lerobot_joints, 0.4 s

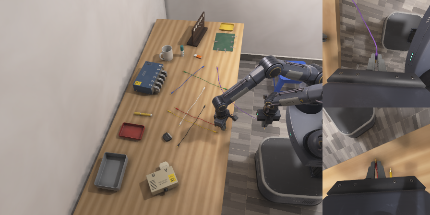R joints -27 69 -13 60 1 65 47, 549 23 17, -16 8 -98, 44 90 0, 6. L joints -53 31 -24 120 -7 41 128, 332 44 101, 0 0 -100, -100 -2 0, 7. Torso joints 447. Base. Camera 666 850 1372, 17 -57 -80, -99 -12 -12
{"right_j1.pos": -26.5, "right_j2.pos": 69.1, "right_j3.pos": -12.9, "right_j4.pos": 60.4, "right_j5.pos": 1.1, "right_j6.pos": 65.2, "right_j7.pos": 47.3, "right_grip.pos": 6, "left_j1.pos": -53.1, "left_j2.pos": 31.2, "left_j3.pos": -24.0, "left_j4.pos": 120.3, "left_j5.pos": -7.3, "left_j6.pos": 41.5, "left_j7.pos": 128.4, "left_grip.pos": 6, "t1.pos": 447.5, "forward.pos": 0.0, "left.pos": 0.0, "turn_left.pos": 0.0}

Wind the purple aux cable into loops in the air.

{"right_j1.pos": -26.5, "right_j2.pos": 69.1, "right_j3.pos": -12.9, "right_j4.pos": 60.4, "right_j5.pos": 1.1, "right_j6.pos": 65.2, "right_j7.pos": 47.3, "right_grip.pos": 0, "left_j1.pos": -53.1, "left_j2.pos": 31.2, "left_j3.pos": -24.0, "left_j4.pos": 120.3, "left_j5.pos": -7.3, "left_j6.pos": 41.5, "left_j7.pos": 128.4, "left_grip.pos": 0, "t1.pos": 447.5, "forward.pos": 0.0, "left.pos": 0.0, "turn_left.pos": 0.0}
